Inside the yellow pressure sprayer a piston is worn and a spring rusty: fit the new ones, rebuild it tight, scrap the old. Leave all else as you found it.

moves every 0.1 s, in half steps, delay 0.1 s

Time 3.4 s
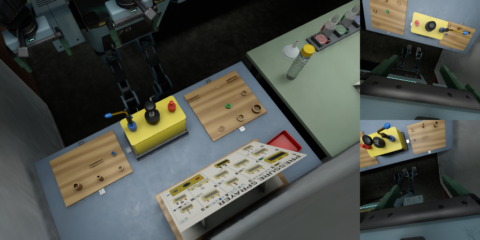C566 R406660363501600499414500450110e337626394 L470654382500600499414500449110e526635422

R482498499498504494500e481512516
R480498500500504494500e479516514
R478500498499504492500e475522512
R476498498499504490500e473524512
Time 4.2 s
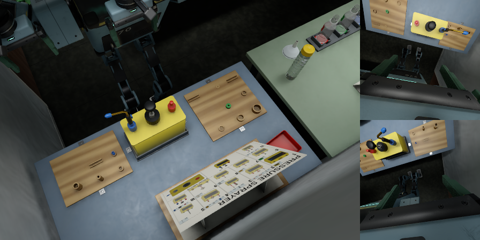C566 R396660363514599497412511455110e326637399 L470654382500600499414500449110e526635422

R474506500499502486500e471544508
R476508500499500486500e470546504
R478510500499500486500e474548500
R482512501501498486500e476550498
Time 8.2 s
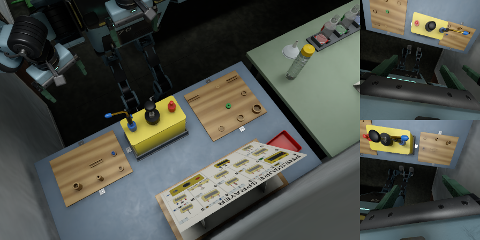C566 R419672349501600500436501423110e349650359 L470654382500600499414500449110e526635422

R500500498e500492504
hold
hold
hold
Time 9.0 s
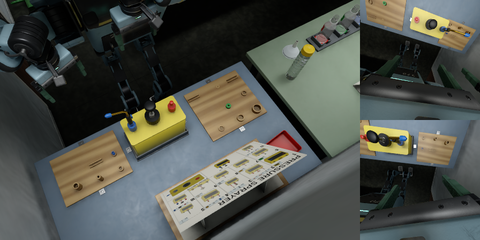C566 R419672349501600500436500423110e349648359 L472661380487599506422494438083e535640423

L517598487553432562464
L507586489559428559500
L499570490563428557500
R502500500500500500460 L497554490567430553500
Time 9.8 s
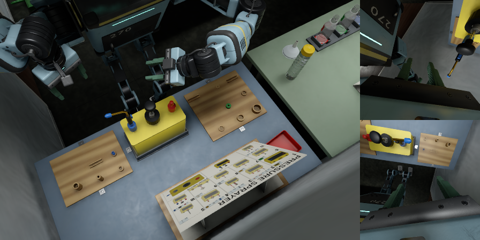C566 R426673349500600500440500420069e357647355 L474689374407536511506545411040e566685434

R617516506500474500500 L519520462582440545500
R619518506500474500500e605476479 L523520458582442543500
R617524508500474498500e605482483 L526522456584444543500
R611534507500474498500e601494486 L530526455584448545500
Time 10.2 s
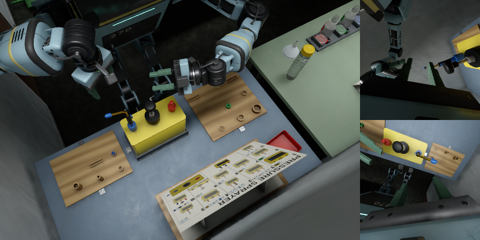C566 R451677351499600500457500410064e380642350 L479694365402505480513591460040e572696444

R599554506500478498500e589510487 L533530457586450545500
R585576505500482500500e575524486 L533536461588452545500
R558590503500486500500e549532484 L531536467588454545500
R534590501500492498500 L526538476590456545500
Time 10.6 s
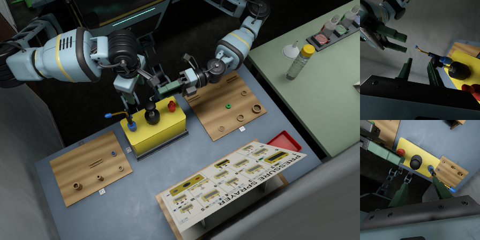C566 R472690352499600500471500404064e396646347 L485700357416498446482595524040e575697451

R514574499500496498500 L519542488592458547500
R504546500 L510542499592458547500
R500520500 L497536516594460542500
L485530531591464539500
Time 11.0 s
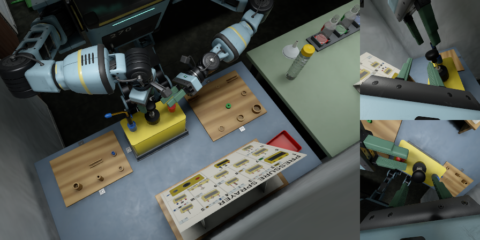C566 R475703352500600500474500403064e398651345 L489709355434517427441549564040e577688452

R498500500 L479520540577472530500e497442490
L479512538556480521500e493456489
L486504523531490511500e495470492
R500500500
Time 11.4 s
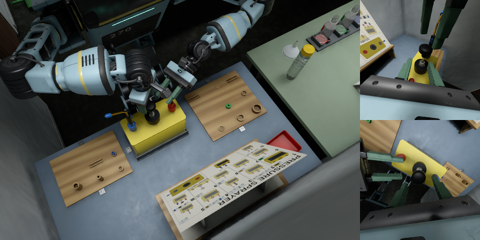C566 R475704352500600500474500403064e398652345 L485713363442541430424501564040e576678450

hold
L500500500
hold
hold
hold
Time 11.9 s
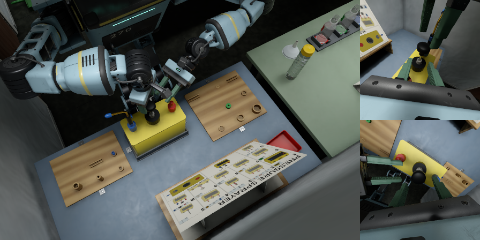C566 R475704352500600500474500403064e398651345 L484713363442542431423500564040e576678450

R502520502
R504540502
R504548502
R504540502e502510496
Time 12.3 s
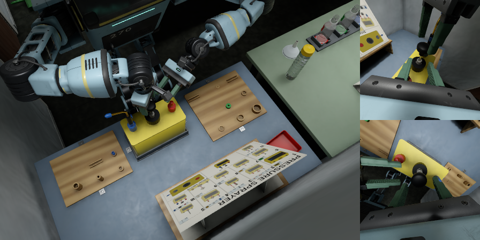C566 R475710353500600500474500403064e399655343 L484713363442542431423500564040e576678450

R502524502
hold
hold
R500500500500500500467
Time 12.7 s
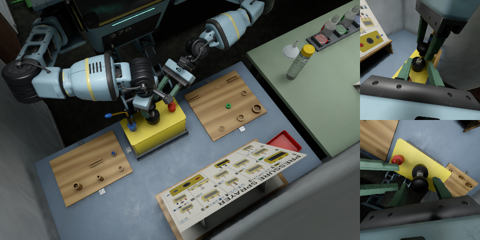C566 R476713353500600500474500403064e399655343 L484713363442542431423500564040e576678450

hold
hold
hold
hold
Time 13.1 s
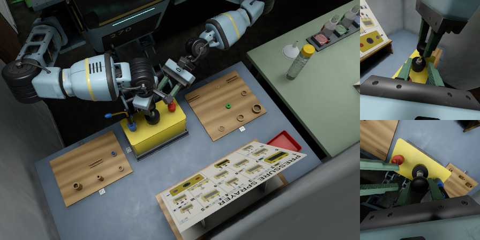C566 R475713353500600500474500403040e399655343 L484713363442542431423500564040e576678450

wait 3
R500490500 L485508487
R500480498 L470516474
R500476496 L461524461
R498480498 L458526455
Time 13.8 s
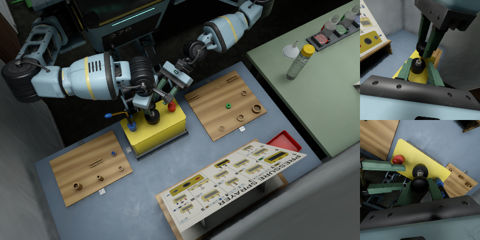C566 R476711353500600500474500403040e399654344 L480715360442542431424500564040e572682443

R500488498 L464524459
L473518468
L485510483
hold
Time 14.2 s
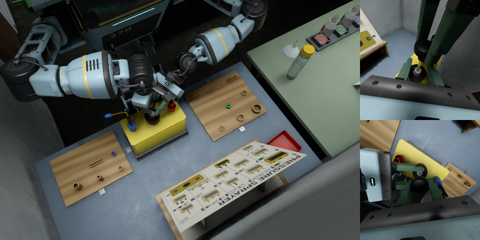C566 R475709352500600501474501403040e399653344 L473720352442542431424500564040e567686435

R500500500498500498500 L500500500
L500500500500500500460
hold
hold
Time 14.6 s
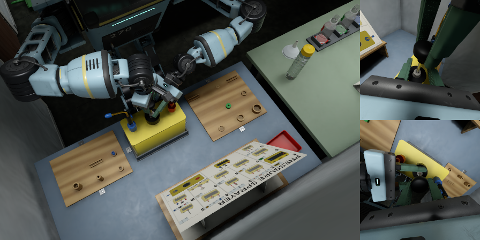C566 R475709353500600500474500403040e398653344 L473720352442542431423500564026e567687435

hold
hold
hold
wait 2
R500488498
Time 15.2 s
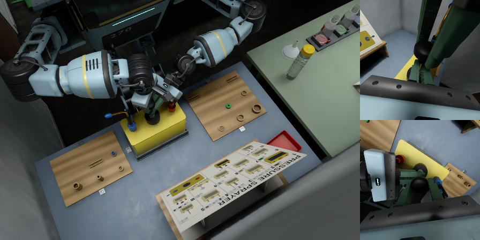C566 R475709353500600500474500403040e398653344 L473720351442542430423500564006e567687435

R500474498
R500464498
R502456498
R502456498
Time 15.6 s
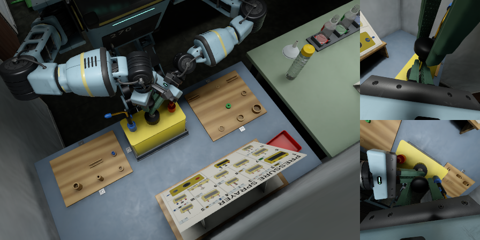C566 R475703352501600500474500403040e398651345 L473720352442542431424500564006e567687435

R500474502
hold
hold
hold
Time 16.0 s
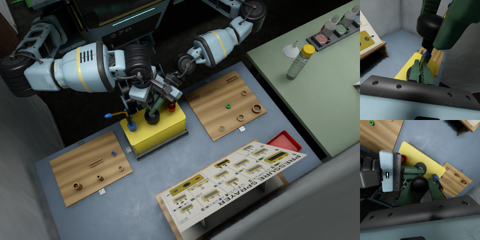C566 R475699352500600500474500403040e398650345 L473720352442542431423500564006e567687435

R500500500
R496498502 L500500500
R481496518e484490503 L500508500
R461500537500502500500e466486505 L500516500
R436520547500512502500 L500520502
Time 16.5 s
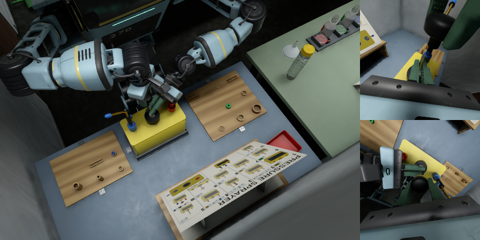C566 R471699356500600500474500404040e394648346 L473722351442542431423500564006e567688435

R415544545502522502500 L500516502500500500540
R404564524502526500500 L500510500500500500540
R402576502502524500500 L500504500502500500540
R404578482500518502500e406544504 L500500498502500500540
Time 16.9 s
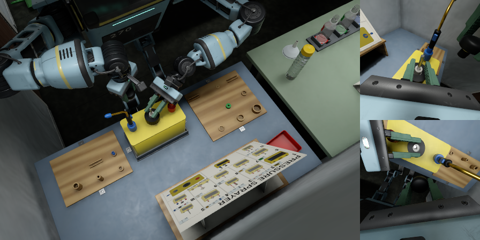C566 R452712361501600500458500409040e376654345 L473724352442542431423500564039e567690435

R407578470500514502500 L500498498500500500539
R409578461500514500500
R410580457500516500500 L498502502502500498500
R416578457500516500500 L496500500509508489500
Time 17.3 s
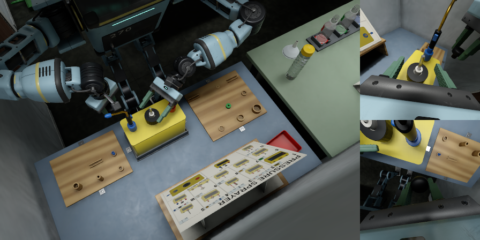C566 R432729354500600500448500415040e355667348 L473724352442543431423500564078e567689435

R424578458500518500500 L494498500519516482500e471366470
R447558466498514500500 L498496500519514482500
R468534479 L498498502515510487500
R483522487500502502500 L498502504513510489500e438382481
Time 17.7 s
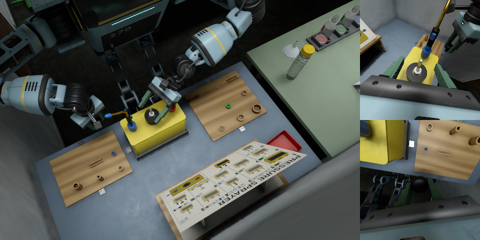C566 R420741347500600500440500420040e344675354 L472724352441557443430500572078e560665430

R485518489500504502500 L504494496509506487500e441398487
R483520489500504500500 L505494494509504487500e473462494
R483520487500504498500 L500498500511508487500
R485520487 L499502506513510489500
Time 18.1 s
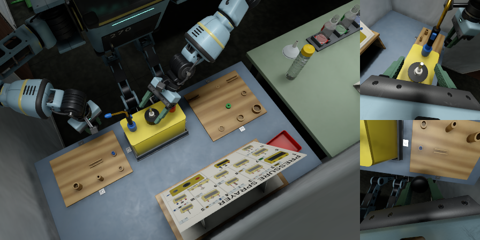C566 R416746344500600500438500422040e341677356 L472723352444567450434501575078e553654428

R485518489498504500500 L498500502511510489500
R479526488 L498500502513512485500
R464550473500504500500e483514513 L498498502522524470500
R449574460e477516518 L498496504528538456500
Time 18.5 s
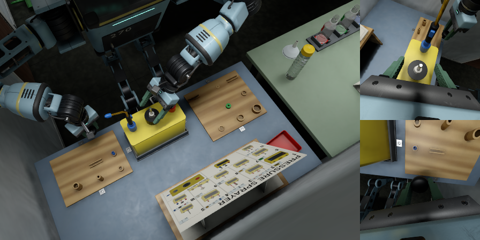C566 R411753340500600500436500423040e338680358 L473723352450579465443501582078e552658424

R447582460 L499496506526556450500
R455578468 L501496508520572450500e420496450
R474572480 L505498508510586457500e426506456
R489566493 L507500507501596466500e437510463
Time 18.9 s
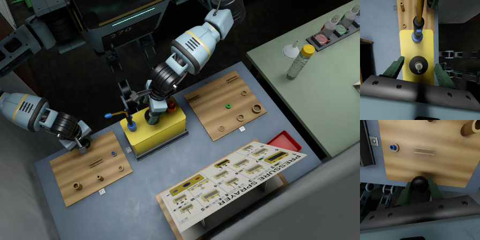C566 R402770334500600501436500423040e336684359 L473722353473596497491501600078e536659414

R498550498e509520491 L508504505496602472500e452510474
R500532500 L508504503492604477500e458504481
R500516500 L506504501488600479500e473504488
L506502500486592481500
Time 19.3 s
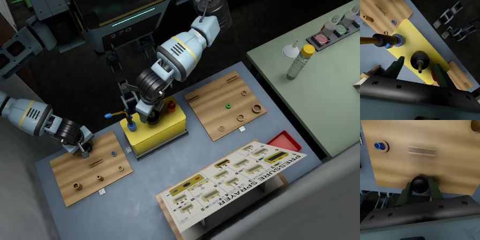C566 R402778333500600500436500423040e338687358 L474723354493600505562501579078e528660410

L506502498489570487500e492492501
L502502498491546493500
L500500498496524498500
hold
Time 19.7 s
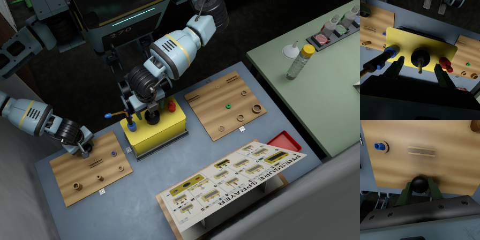C566 R402778333500600500436500423040e338687358 L475723354500600500587500550078e527660410

L502500500500500500500
hold
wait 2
R500502500500500500524
hold
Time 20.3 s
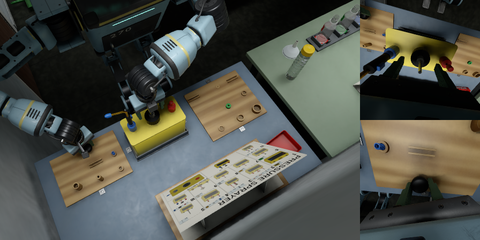C566 R402778333500600500436500423040e338687358 L475723354500600500587500550078e527660410

hold
hold
R500488502 L500504500500510500492
R502464500 L502512500500532500500
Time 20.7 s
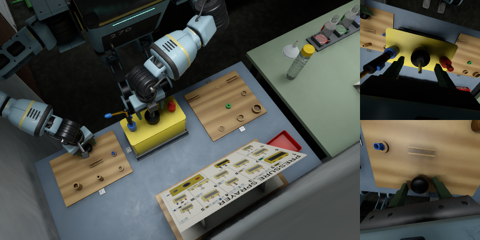C566 R402778333500600500436500423064e338686358 L475723354500600500587500549078e527660410

R510434505 L504520500498560500500
R524408518 L502528500498588500500e508524497
R541398531500500500476e500476500 L502534500500602500500e504526498
R551404540e517472487 L502536500500606500500e505530492
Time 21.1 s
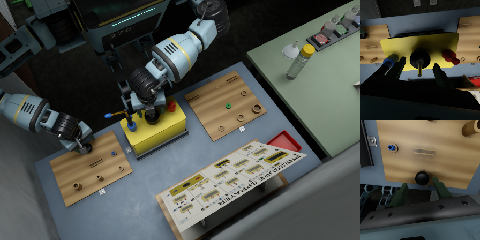C566 R405762336500600500436500423064e335683360 L475728354500600500600500501070e529665409

R551424538 L500528500500590500500e506526498
R537452529 L500524500500564500500e504522498
R521472516 L500510498500538500475e502510500
R509488507 L500506500500516500500e502506500
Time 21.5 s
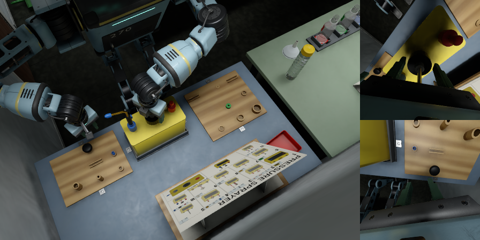C566 R414748343500600499436499423040e340679357 L476733353500600500584500446070e529670408

R502498502
hold
L500498500500478500500
L500498500500434500500e498486502
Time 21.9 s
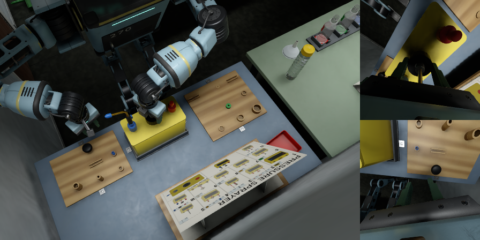C566 R415747343500600500436500423040e340679357 L475734354500600500583500444057e529670408

L500498500500398500500
L500498500500386500500
L500498500500386500500e496484500
L500498500500386500500
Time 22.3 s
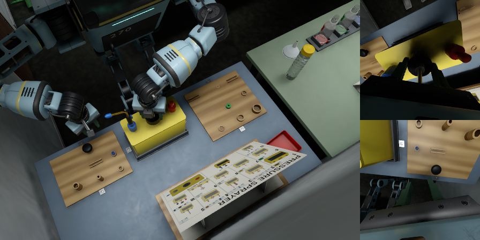C566 R415747343500600500436500423040e340679357 L475734354500600500599500513057e529667409

L500498500500386500500e494482502
L500498500500386500500
L500498500500384500500e490476503
L500498498500384500500
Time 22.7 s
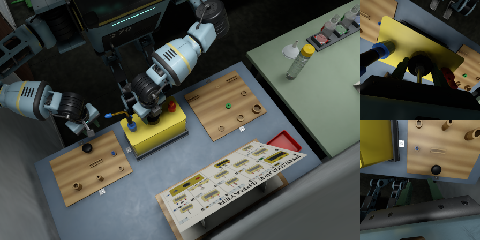C566 R415747343500600500436500423040e340679357 L475734354500600499556500583057e527663409

L500498498500386500500e490480503
L500498498500386500500
L500498498500386502500e488476503
L500498498500384502500
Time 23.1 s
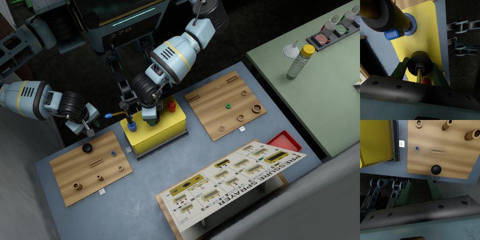C566 R415747343500600500436500423040e340679357 L476734354500600500475500597057e525659410

L500498498500384500500e484476503
L500498498500386500500
L500498498500386500500e484476505
L500498498500390502500
